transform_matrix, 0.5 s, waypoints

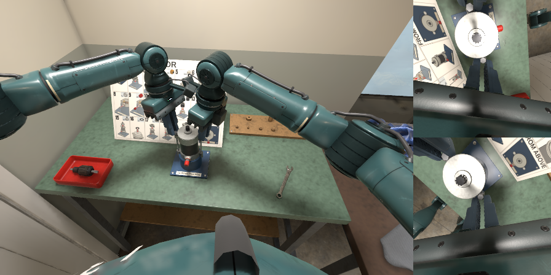R 502 58 1004, 7 13 -99, 88 -47 0, 9. L 513 152 1005, -8 -14 -99, -88 47 1, 9. Base. Head 6 46. Camera 109 8 1398, 69 7 -72, 11 -99 0
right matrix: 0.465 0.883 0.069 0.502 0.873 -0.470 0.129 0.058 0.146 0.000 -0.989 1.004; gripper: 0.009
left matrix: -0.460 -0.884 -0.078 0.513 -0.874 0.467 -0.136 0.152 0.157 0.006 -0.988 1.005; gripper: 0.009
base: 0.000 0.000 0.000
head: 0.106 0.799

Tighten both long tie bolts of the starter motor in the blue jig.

right matrix: -0.364 0.929 -0.067 0.512 0.919 0.370 0.136 0.060 0.151 -0.013 -0.988 1.004; gripper: 0.024
left matrix: 0.365 -0.930 0.051 0.505 -0.919 -0.369 -0.142 0.153 0.151 0.005 -0.989 1.005; gripper: 0.024
head: 0.105 0.796
